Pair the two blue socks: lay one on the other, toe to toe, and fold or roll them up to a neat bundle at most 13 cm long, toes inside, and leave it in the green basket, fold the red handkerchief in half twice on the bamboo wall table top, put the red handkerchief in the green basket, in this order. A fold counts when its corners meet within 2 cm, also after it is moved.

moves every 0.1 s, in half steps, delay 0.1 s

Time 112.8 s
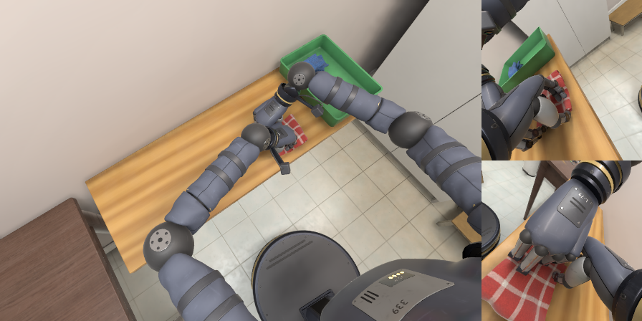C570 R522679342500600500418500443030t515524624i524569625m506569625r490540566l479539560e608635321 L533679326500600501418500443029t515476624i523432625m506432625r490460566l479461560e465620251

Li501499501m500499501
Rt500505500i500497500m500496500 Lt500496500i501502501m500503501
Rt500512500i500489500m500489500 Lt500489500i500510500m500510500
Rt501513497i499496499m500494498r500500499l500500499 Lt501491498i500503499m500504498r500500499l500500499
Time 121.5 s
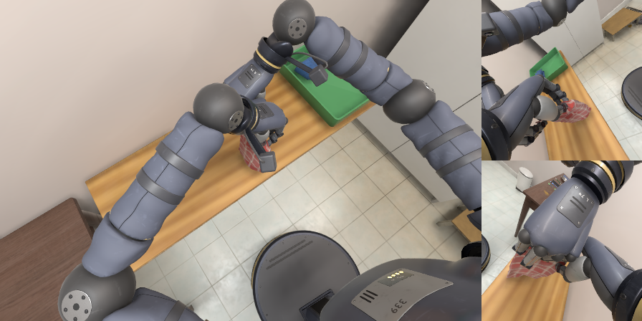C570 R503622324495600496418494443000t517543622i524558625m507557624r490543556l478542551e592609325 L514622309495600496418494443000t515457623i524446624m505446624r490457556l478458551e450591237

R541520527499500503500 L541520527497500503500
R539522527499500503500 L539524527497500503500
R542532528498500505500 L542532528498500505500
R545538531496502506500 L545540531496500506500
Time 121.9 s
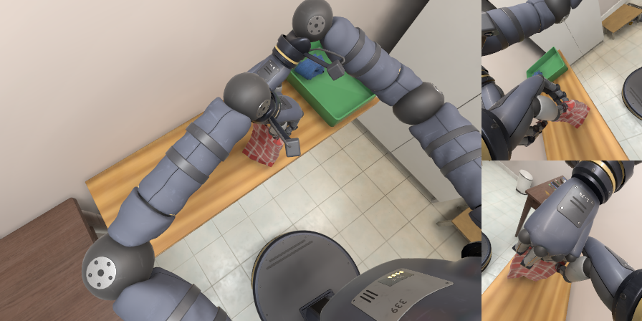C570 R512626331493600494418491443000t517543622i524558625m507557624r490543556l478542551e601614327 L523626315492600494418490443000t515457623i524446624m505446624r490457556l478458551e457591246

R548546532496502506500 L548548532496500506500
R548552532496500506500e549530499 L548552532496500506500
R546556533498500505500 L545556531495498504500
R545556531498500505500 L545556531495498504500e550516542
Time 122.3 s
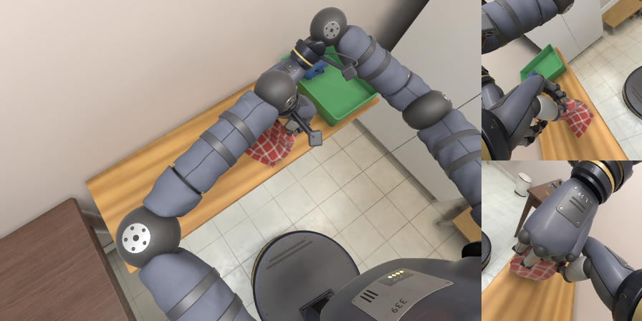C570 R522636338488599491419485444000t517543622i524558625m507557624r490543556l478542551e611621327 L533636322487599492419484444000t515457623i524446624m505446624r490457556l478458551e466594256

R545554531496500506500 L545556531496500506500t502489496i499506498m500506497e553512541
R545554531496500506500 L545554531496500506500t502487495i498507498m500507497
R544554528498500505500 L542554528496500506500t502489496i498506498m500506497
R539552527498500505500 L539552527497500503500t501492497i499504498m500505498
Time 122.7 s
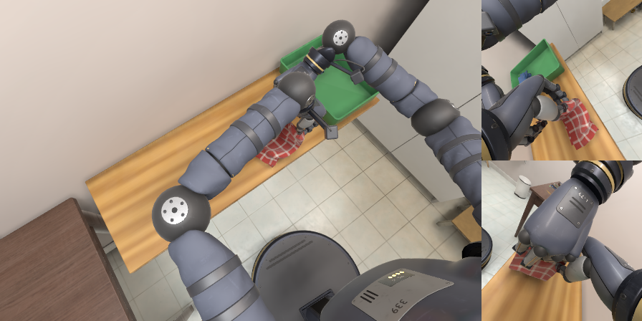C570 R532649344483598488420479444000t517543622i524558625m507557624r490543556l478542551e620628325 L543649329483598488420479444000t515457623i524446625m506446624r490457556l478458551e477598265

R536554524497500503500 L536554524497500503500t502491496i499505498
R536552524497500503500 L534554525498500505500
R536548524498500505500 L534548525498500505500t502488495i499507498m500507497
R535542522498502505500 L535542522497500503500t501492497i499504499m500505498
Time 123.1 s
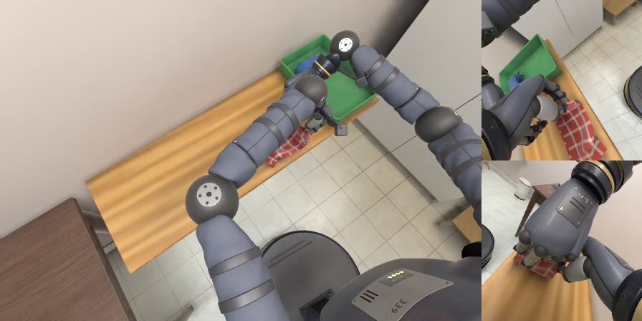C570 R540661350480597485421475444000t517543622i524558625m507557624r490543556l478542551e625633323 L551661335479597486421475445000t515457623i523446625m506446624r490457556l478458551e489603271

R532532521 L532532521t501490497i499505499
R531522522 L531522522t502487496i498506498m500506497
R531514522 L531514522t502484494i498508497m500508496
R530510520 L529510518t502481492i498510496m499510495e543500511
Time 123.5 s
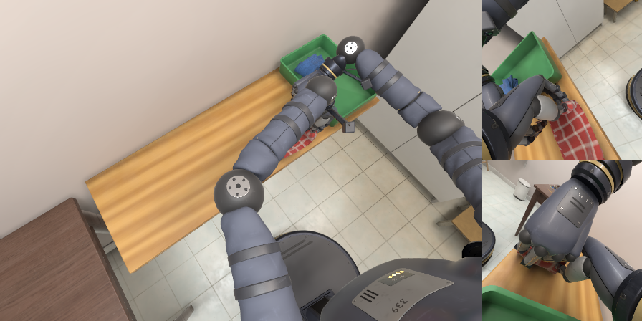C570 R548668355478596484421473445000t517543622i524558625m507557624r490543556l478542551e627635322 L559668340477596485421472445000t515457623i523447625m506446625r490457556l478458551e500608274

R518504512 L520506511t503478490i498511495m499512494
R506500504 Lt503476488i497513494m499513493
Lt503479490i497510495m499512494
Lt501487495i498506498m498508497
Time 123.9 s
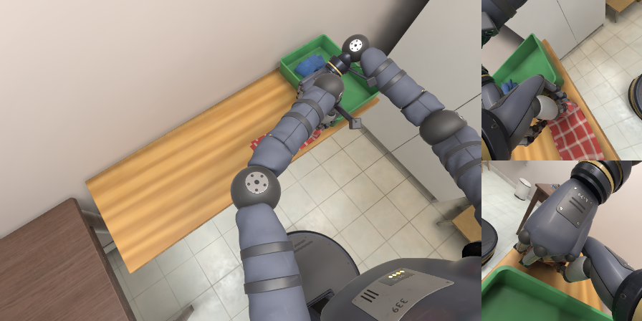C570 R552669358478596484421473445000t517543622i524558625m507557624r490543556l478542551e628634322 L563670343477596485421473445000t516457623i524447625m508446625r490457556l478458551e507608276

Lt501491496i498505498m497506497
hold
R496496495502500499500 L494496496499500498500
R481484486506500493500 L480484487504500494500
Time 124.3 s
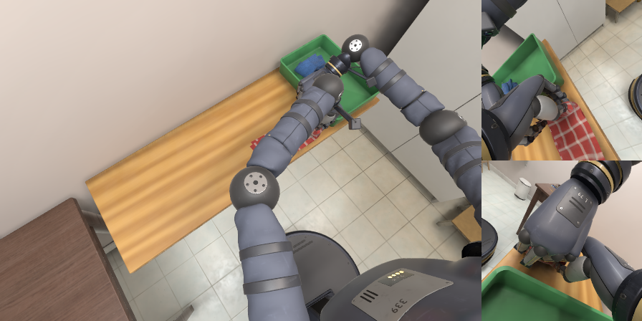C570 R552669358478596484421473445000t517543622i524558625m507557624r490543556l478542551e628634322 L563670342477596485421473445000t515457623i523447625m506447625r490457556l478458551e506608276

R469474476508500488500 L469474478508498488500t502490497
R463470472510500487500e493482509 L463470474507498486500t502487496i499506498m500507497
R461470473510500487500 L461470473507500486500t502484494i498507497m500509496
R463470472510500487500 L461470473509500485500t503482492i498509496m500510495
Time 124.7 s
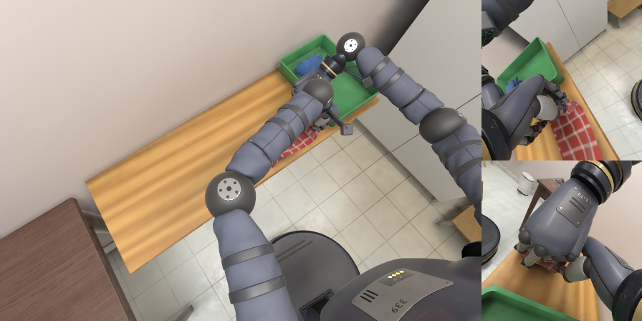C570 R546665354485598489419481444000t517543622i524558625m507557624r490543556l478542551e627632323 L557665338484598489420481444000t515457623i523447625m506446625r490457556l478458551e493607272

R459472469510500487500 L458474472509500485500t503480490i498511495m499512494
R454480467510502487500 L454480467507500486500t503482492i498509496m499511495
R454494467508502488500 L454494467506500489500t503480491i497510496m499512494
R457512468505500491500 L457512468503500492500t503477489i497511495m500512493e447512459
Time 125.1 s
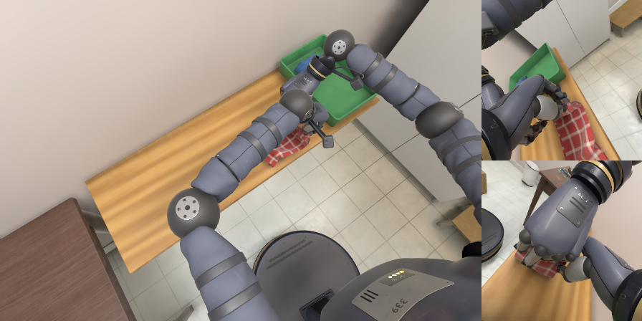C570 R538659348495600496418494443000t517543622i524558625m507557624r490543556l478542551e622629325 L549660332494600497418494443000t515457623i524448625m505447625r490457556l478458551e476607264

R460526471505500496500 L462526470502500495500t502483493i498509497m500510495e457514463
R465532471504500498500 L465532471500500496500t501491496i499505498m500506497e465520467
R467530472502500499500 L467532472e469522467
R469528478 L469528478499500498500e476516473
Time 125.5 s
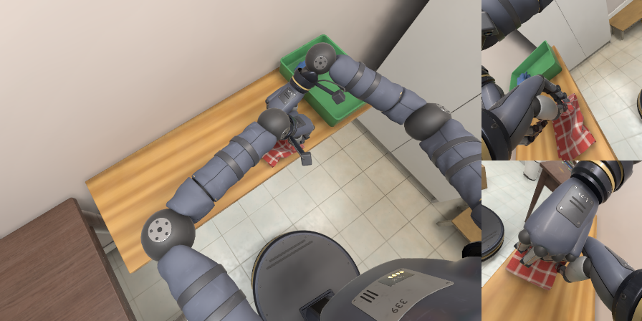C570 R529664341500600500418500443000t517543622i524558625m507557624r490543556l478542551e616631324 L540664326499600500418499443000t515457623i524448625m507447625r490457556l478458551e466611255

R472524479 L473526481e479512476
R473524481 L473524481
R473524481 L473522481
R475522482 L474522483
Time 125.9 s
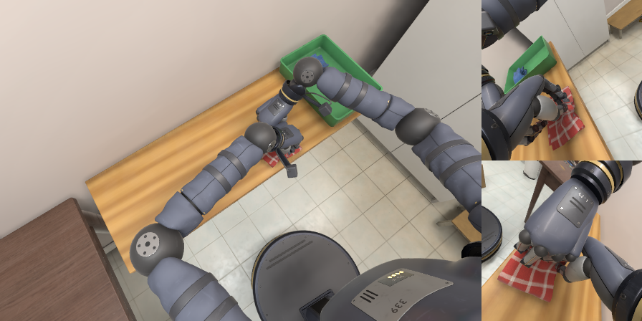C570 R523670337500600500418500443000t517543622i524558625m507557624r490543556l478542551e611633322 L534670321500600500418500443000t515457623i524448625m507447625r490457556l478458551e461614249

R479518485 L479518485500500500500
hold
L499502498
hold
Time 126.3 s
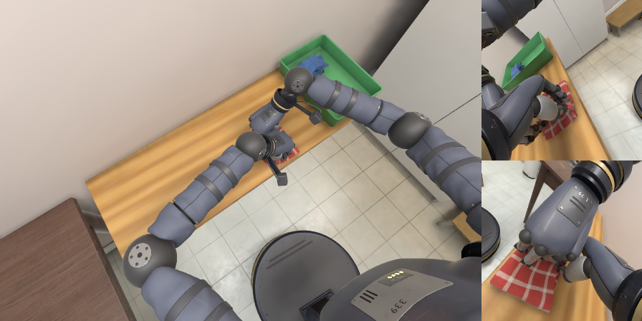C570 R518674334501600500418500443000t517543622i524558625m507557624r490543556l478542551e608635321 L529674318500600500418500443000t515457623i524448625m507447625r490457556l478458551e458616245

hold
hold
R497512499498500505500 L496510500
R496522500494500511500 L495520498498500501500
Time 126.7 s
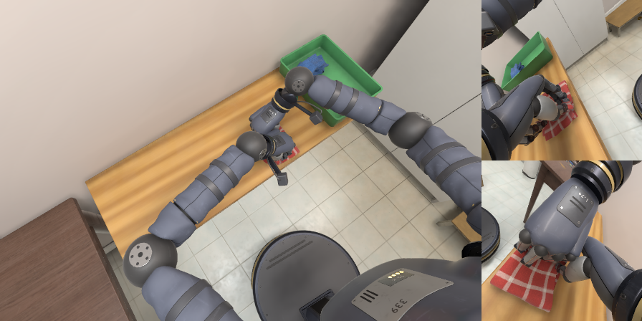C570 R518674334500600500418500443000t517543622i524558625m507557624r490543556l478542551e608635321 L529674318500600500418500443000t515457623i524448625m507447625r490457556l478458551e458616245

R496526500492500512500 L493524499t501488496i498505498
R494524500493500509500 L496520500499500503500t501490496
R496514500496500506500 L497512499
Lt501489496m499507497
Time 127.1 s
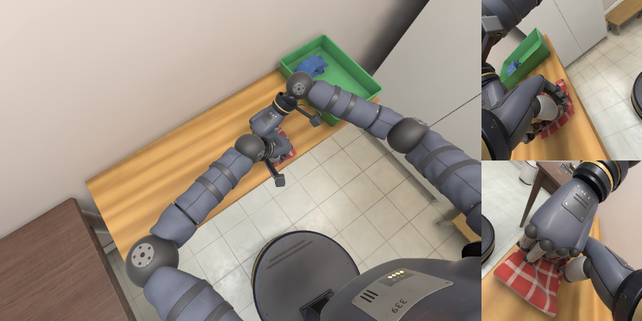C570 R517679333493600495418491443000t517543622i524558625m507557624r490543556l478542551e609639319 L528678318499600500418499443000t515457623i524448625m507447625r490457556l478458551e459618245

R500502500 Lt501486494i498507497m499508496
Lt502483494i498508497m499509496
R500502500 Lt502480492i497509496m499510495
Lt503478490i497511495m499512494
Lt503477489i497512495
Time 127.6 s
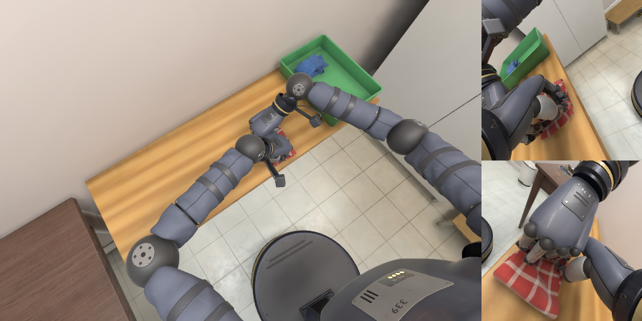C570 R517679333492599494418490443000t517543622i524558625m507557624r490543556l478542551e609640318 L528678318498600500418498443000t515457623i524447625m506447625r490457556l478458551e459618245

Lt504476488m500513493
hold
hold
Li497513494
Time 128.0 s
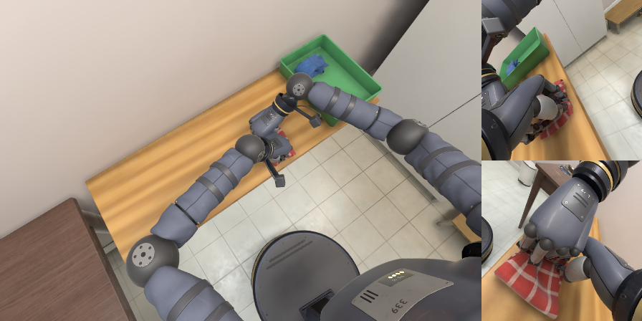C570 R517679333492599494418490443000t517543622i524558625m507557624r490543556l478542551e609640318 L528678318498600499418498443000t515455623i523447625m502450624r490457556l478458551e459618245

L500502500m503509495
hold
Ri498506500m498506500
hold
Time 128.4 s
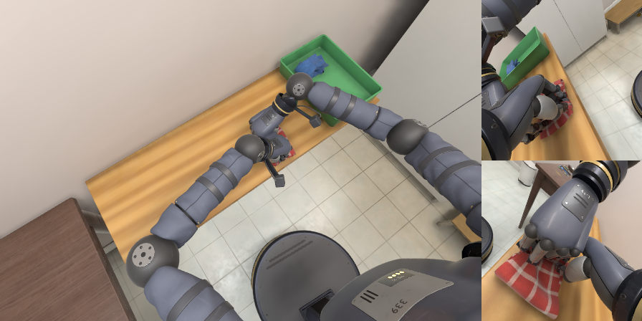C570 R517679333492599494418490443000t517543622i524559625m507557624r490543556l478542551e609640318 L528678318498600499418498443000t516455623i524447625m504450624r490457556l478458551e459618245

Ri498507501m498506500
Ri498508500m499507500
Ri498508500m499507500
Ri499508500m500508501
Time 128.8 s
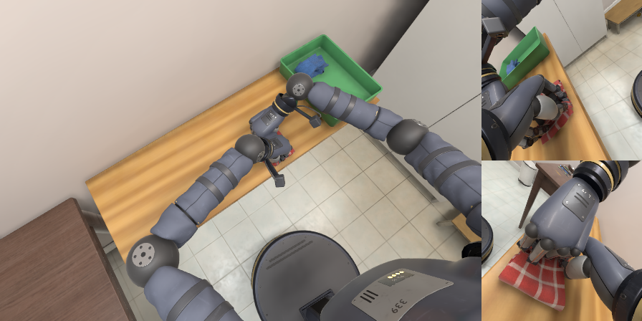C570 R517679333492599494418490443000t519559615i522572626m505569625r490543556l478542551e609640318 L528678318498600499418498443000t516455623i524447625m504450624r490457556l478458551e459618245

Ri500509500m500508500
Ri500508499m500508500
Ri500508499m500508500
Rm500508500
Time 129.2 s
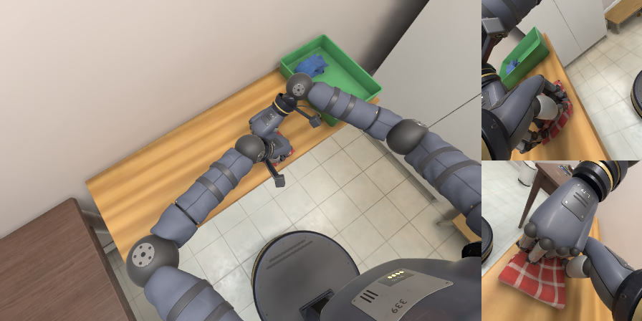C570 R517679333492599494418490443003t519563613i521583626m504579625r490543556l478542551e609640318 L528679318498600499418498443000t516455623i524447625m504450624r490457556l478458551e459618245

hold
hold
hold
R500480500501500497500 L500500500t502480490i497511495m501508495
